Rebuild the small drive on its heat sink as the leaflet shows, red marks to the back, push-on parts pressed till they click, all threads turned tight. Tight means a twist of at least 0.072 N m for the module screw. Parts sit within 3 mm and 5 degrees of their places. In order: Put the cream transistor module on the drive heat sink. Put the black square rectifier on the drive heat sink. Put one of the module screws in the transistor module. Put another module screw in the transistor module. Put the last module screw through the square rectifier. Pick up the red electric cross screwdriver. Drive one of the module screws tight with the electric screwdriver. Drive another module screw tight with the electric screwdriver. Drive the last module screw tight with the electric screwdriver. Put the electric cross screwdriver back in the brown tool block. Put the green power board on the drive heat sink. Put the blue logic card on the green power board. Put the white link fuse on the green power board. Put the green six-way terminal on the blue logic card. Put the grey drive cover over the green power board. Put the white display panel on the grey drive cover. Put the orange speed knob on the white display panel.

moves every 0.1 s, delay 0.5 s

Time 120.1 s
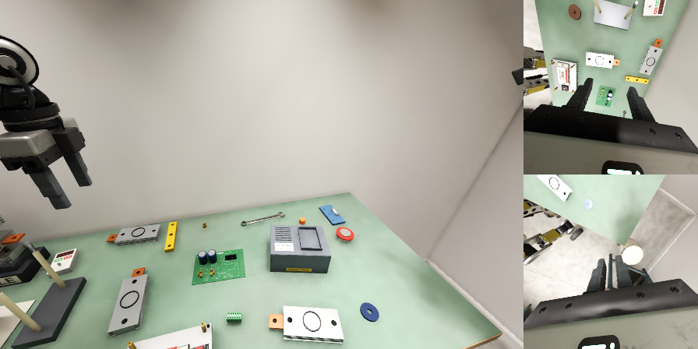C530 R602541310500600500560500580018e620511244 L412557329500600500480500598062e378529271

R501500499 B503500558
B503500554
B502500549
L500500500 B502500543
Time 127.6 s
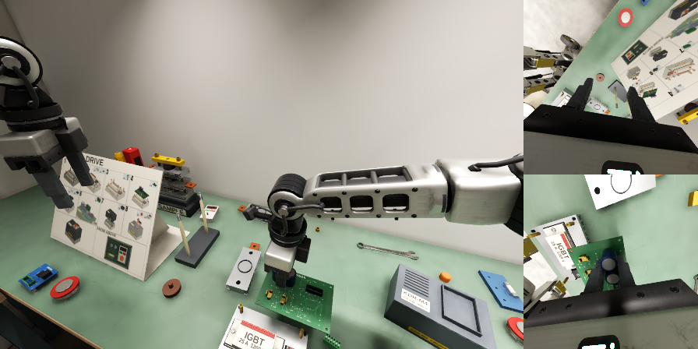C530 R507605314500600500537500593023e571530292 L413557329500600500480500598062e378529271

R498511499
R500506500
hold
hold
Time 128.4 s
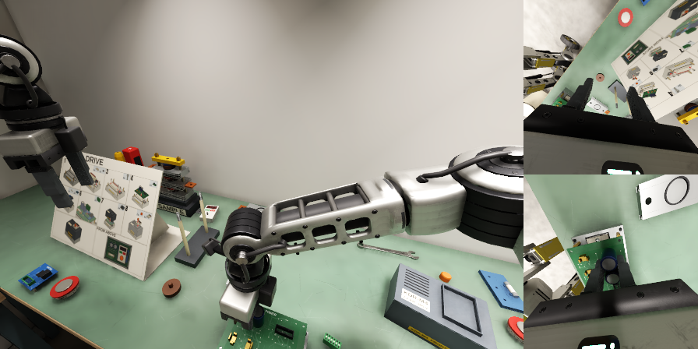C530 R494611302500600500535500594023e562532293 L413557329500600500480500598062e378529271

R500506500
R500503500
hold
hold
hold
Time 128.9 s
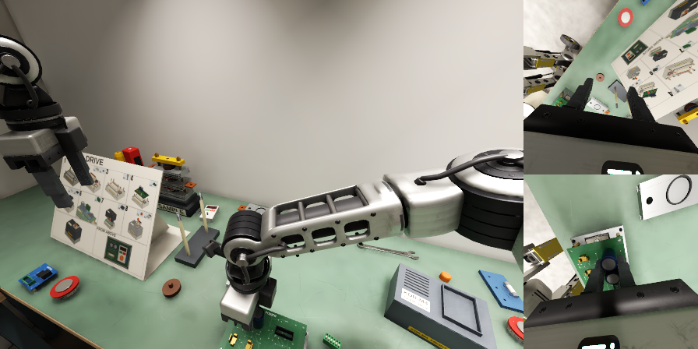C530 R494612302500600499535500594023e561533293 L413557329500600500480500598062e378529271

R500502500
R500503500
hold
hold
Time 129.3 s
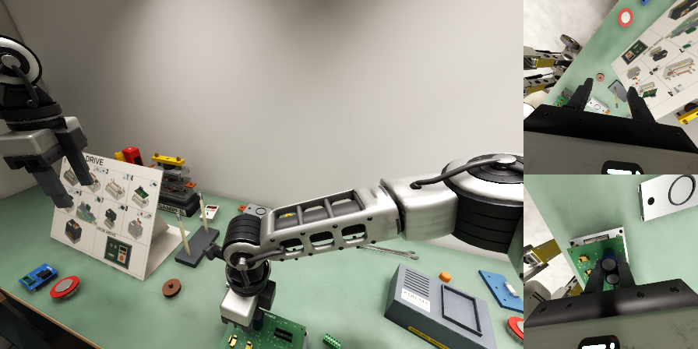C530 R494614302500600500535500594023e561534293 L413557329500600500480500598062e378529271

R501502500500500500514
hold
hold
hold
hold
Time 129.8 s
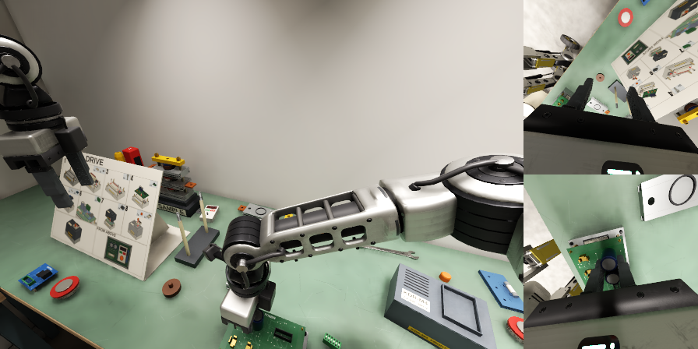C530 R494614302500600500535500594023e561534294 L413557329500600500480500598062e378529271

hold
R499492500 L493506501500502500500
R500483500 L485514501500504500509
R505474501 L475524502500507500500
R513470503 L467531503500509500500
R528476506 L462535504500510500500
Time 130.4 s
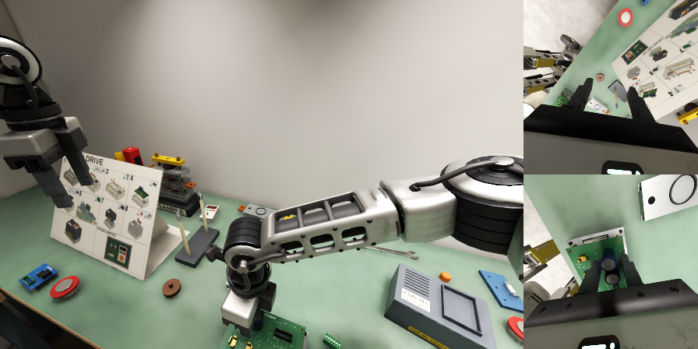C530 R494615302500600500535500594037e561534294 L413557329500600500480500598062e378529271

R541484509 L461536504500511500500
R548492510 L461537503500511500500
R549498510 L460537503500511500500
R549504511 L459537503500512500500
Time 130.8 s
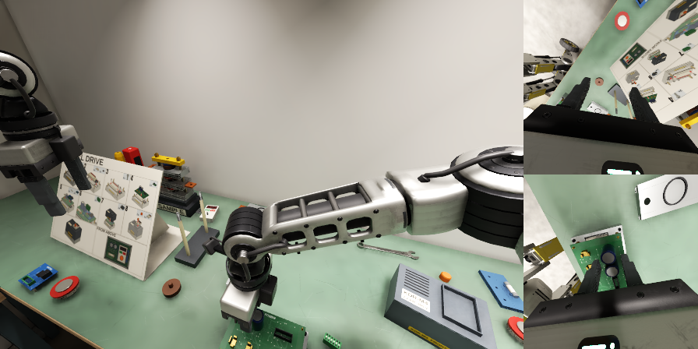C530 R496607302500600500535500594037e565529293 L405564330500600500488500599071e376533267

R549507511 L460537504501512501500
R549509510 L461537504501511501500
R549510510e532502480 L461537504500511500500
R548510511 L460537504500511500500
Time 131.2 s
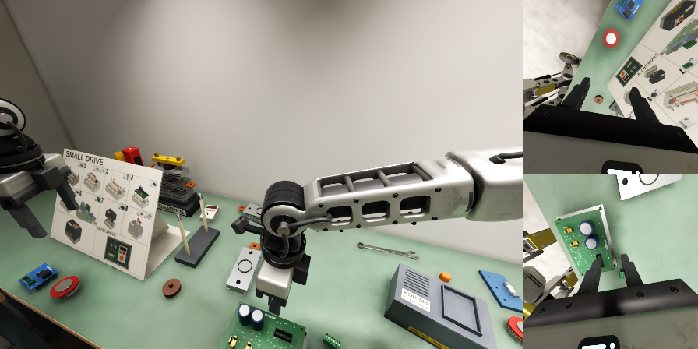C530 R513601306500600500535500594037e582526288 L388580331501600500503500600071e374536261

R547510511 L460536504501511501500
R543509509 L464534504501511501500
R538508508 L468531504500510500500
R531506507500500500500 L476527503500507500500
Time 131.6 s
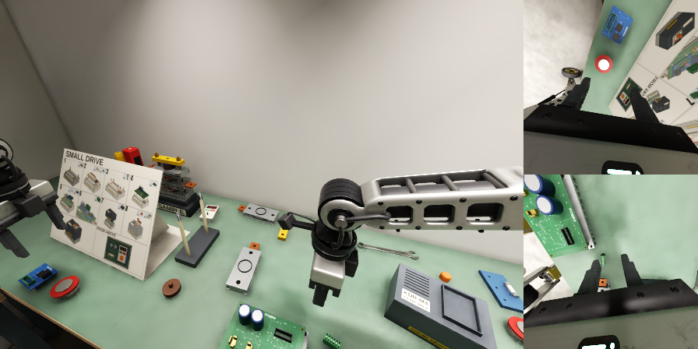C530 R534604311500600500535500594037e598527279 L371596333500600500520500598071e374537262

R524505506 L485524502501504501500
R517503504 L493518501
R511502502 L498512500500501500500e503501507
R506501501 L500506500
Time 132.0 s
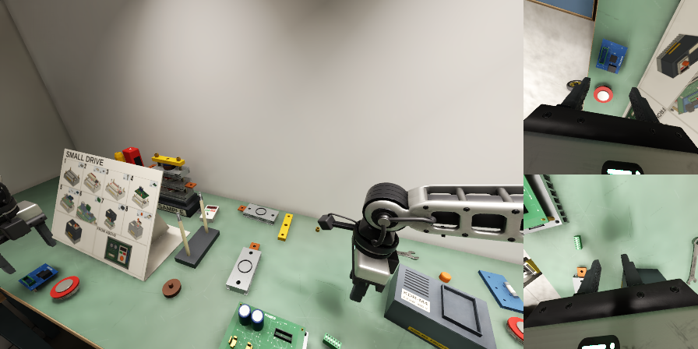C530 R553608315500600500535500594037e607530271 L355611334500600500535500594071e377539269

hold
hold
hold
L501507501
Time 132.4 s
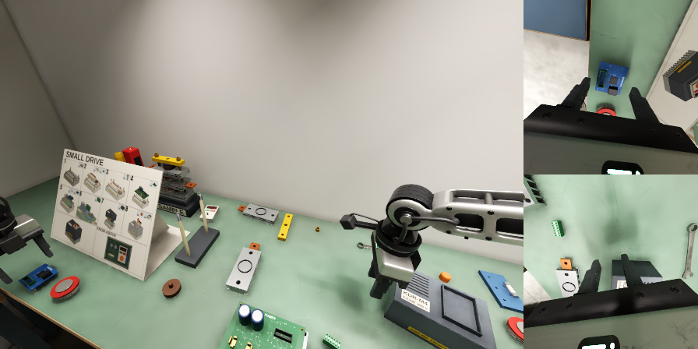C530 R562610317500600500535500594037e611531268 L349621335500600500540500592071e379541274

L501513501
L501517500
L500516499500499500500
L500513500
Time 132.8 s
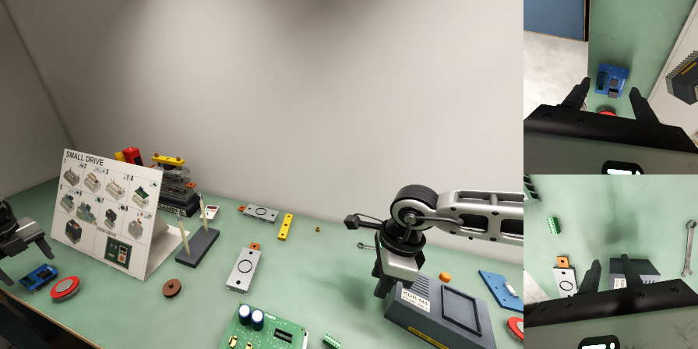C530 R563610317500600500535500594037e611531268 L349622335500600500541500591071e379541274

L500509500
hold
L500501500
hold
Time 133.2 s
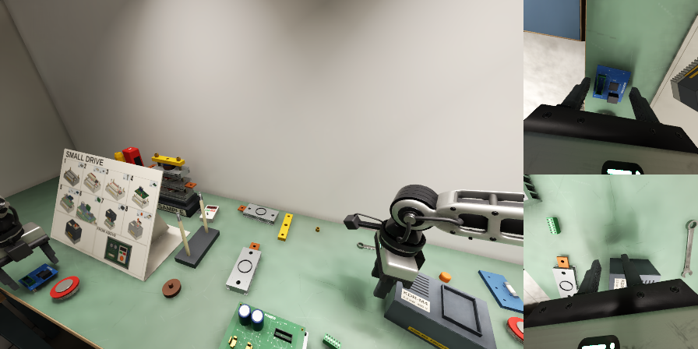C530 R563610317500600500535500594037e611531268 L349628335500600500540500592071e381543277

L500500500500500500477
hold
L500500500
hold
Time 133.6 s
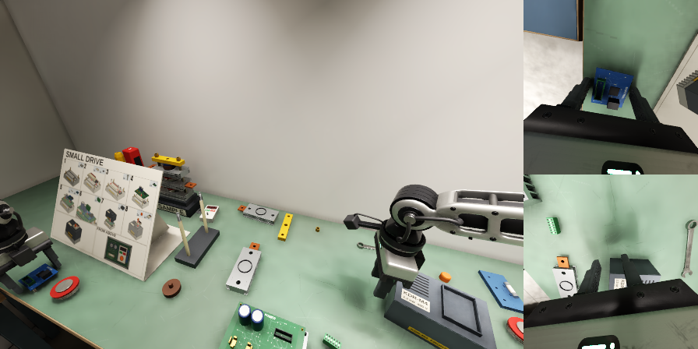C530 R563610317500600500535500594037e611531268 L349630335500600500540500592071e381545278

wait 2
L500491500
L502481500
L507472498
L516470495
L531477491
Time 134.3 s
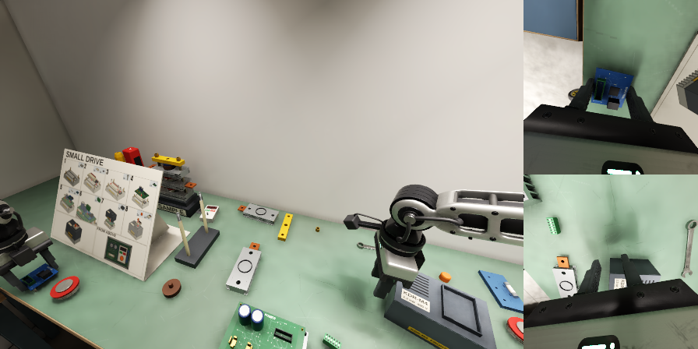C530 R563610317500600500535500594037e611531268 L349630335500600500540500592057e381545278

L545485488
L551490487
L552491486499499499500
L553491486
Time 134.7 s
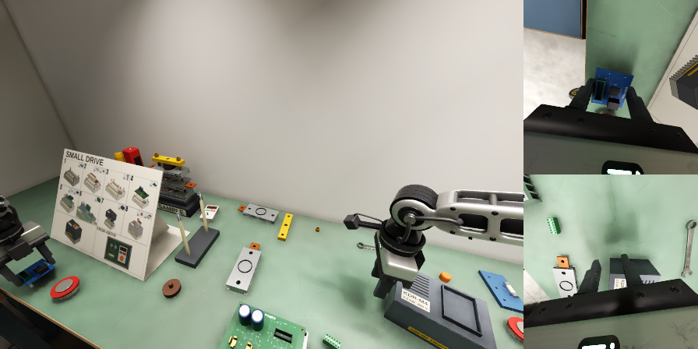C530 R563610317500600500535500594037e611531268 L351622334500600500540500592057e377540271

L553491486
L553491485
L553491485500499500500
L552491486
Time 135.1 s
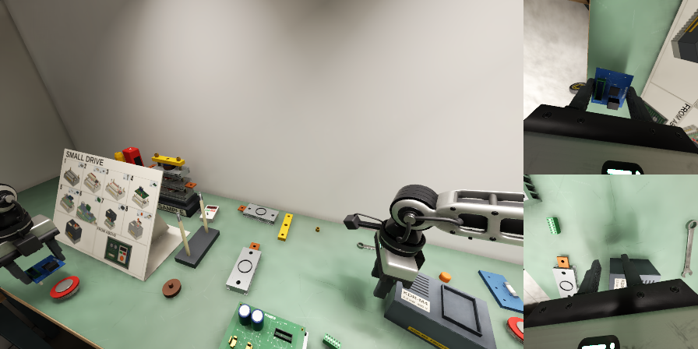C530 R563610317500600500535500594037e611531268 L370615329499600500540500592057e373539260

L552492486
L552491486
L552491486
L552491486500499499500
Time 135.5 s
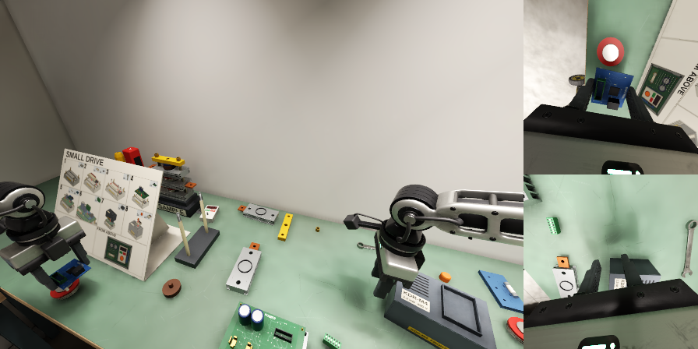C530 R563610317500600500535500594037e611531268 L392611323500600500539500592057e373539256

Re499500500 L552491486e508495526
Re500500499 L552491485e512492531
L552490486
L552491486499499500500
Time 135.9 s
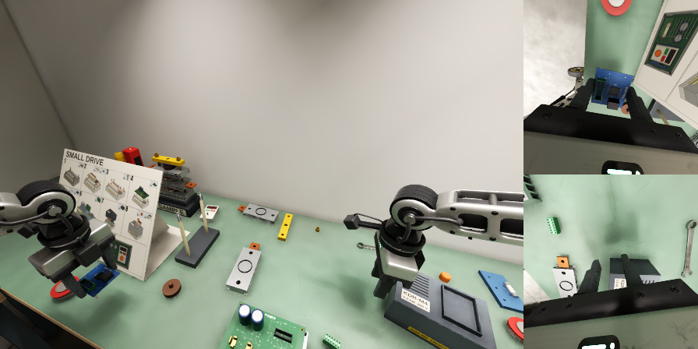C530 R563610317500600500535500594037e611531268 L414607317499600500538500592057e374538261

L552491486
L552493486500499499500
L552494486e536491542
L552497485e542491542
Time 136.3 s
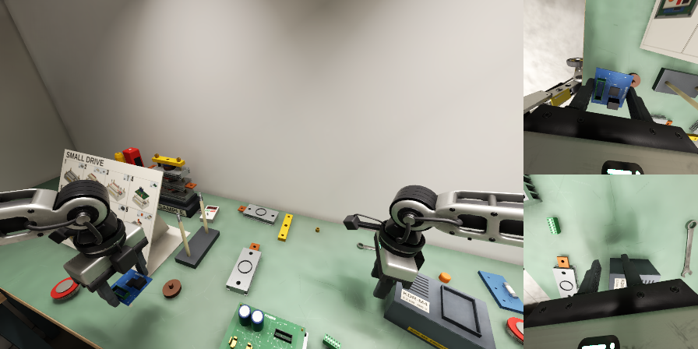C530 R563610317500600500535500594037e611531268 L437603311500600500538500593057e379536274

L553498486e548494540
Re499498500 L553501486500499499500e554497537
L552503486
L552504486500499500500
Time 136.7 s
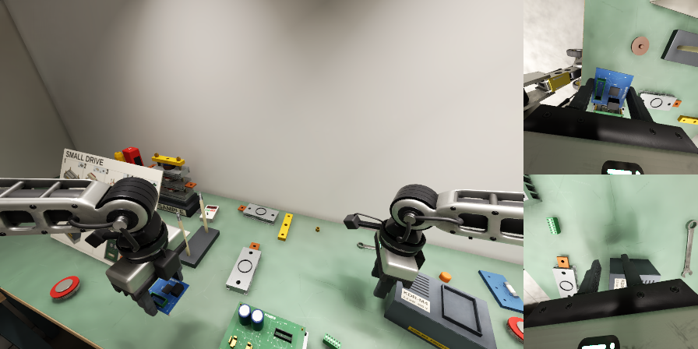C530 R563610317500600500535500594037e611531268 L459600305500600500536500593057e392532292

L552506486
R500500500 L549506487
L542507488500500499500
L527513492
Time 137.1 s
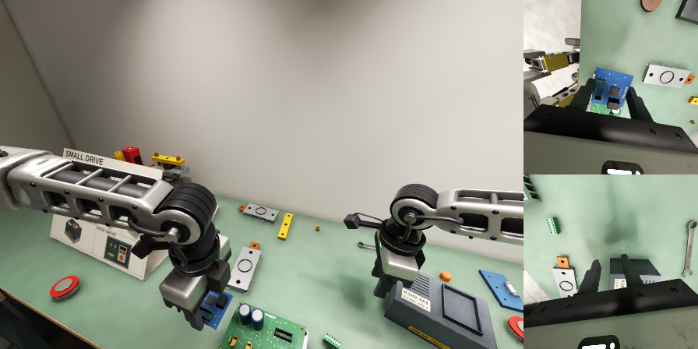C530 R563610317500600500535500594037e611530268 L481600299500600500536500593057e414530308

L513520496
L504519499
L501513500e502504500
hold
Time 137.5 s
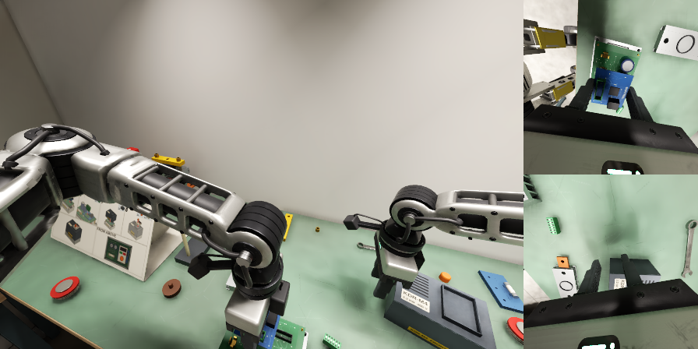C530 R563610317500600500535500594037e610531268 L502602293499600500535500594057e438533315

L500501500
hold
hold
L499504501
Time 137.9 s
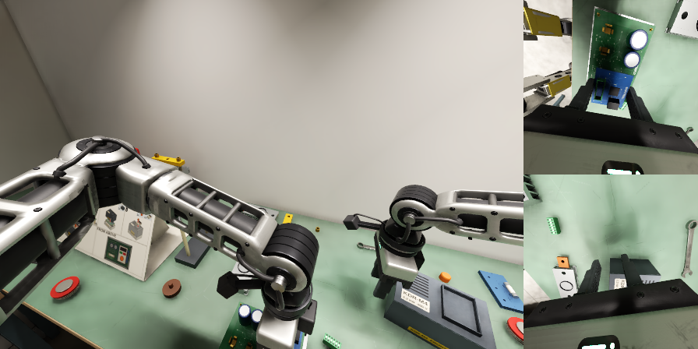C530 R563610317500600500535500594037e611531268 L508609292500600500535500594057e442537315

L499507501500499500500
L499508500
L500506500
L500504500
hold
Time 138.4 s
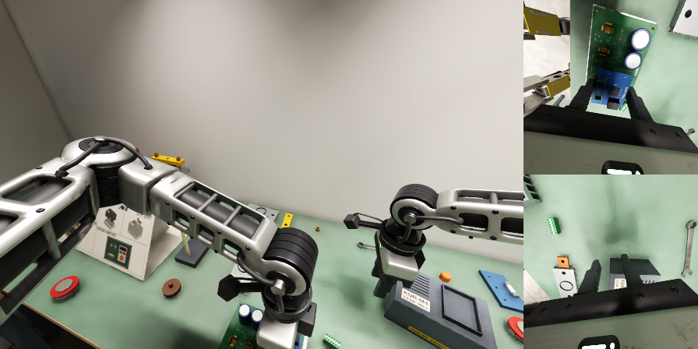C530 R563609317500600500535500594037e611530268 L508610292500600500535500594057e442537315

hold
hold
L500501500
L500503500
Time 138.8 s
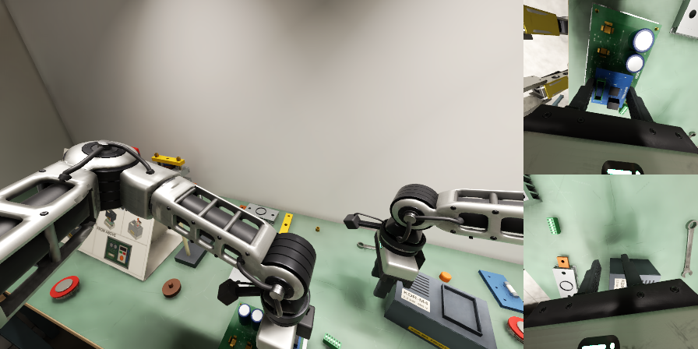C530 R563609317500600500535500594037e611530268 L508613292500600500534500594057e443539315

L500506500
L500509500
L500512500
L500514500
L499515500
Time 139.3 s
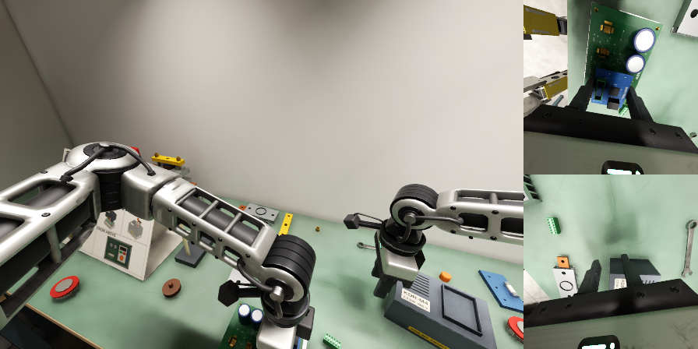C530 R563609317500600500535500594037e611530268 L508614292500600500534500594057e443539315

hold
L499510501
L499506501
L500504501
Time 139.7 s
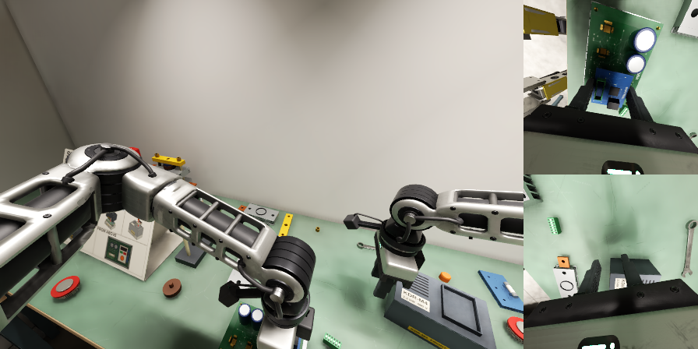C530 R563610317500600500535500594037e611531268 L508614292500600500534500594057e443540316

L500501501
hold
hold
hold
L500501500500500500514
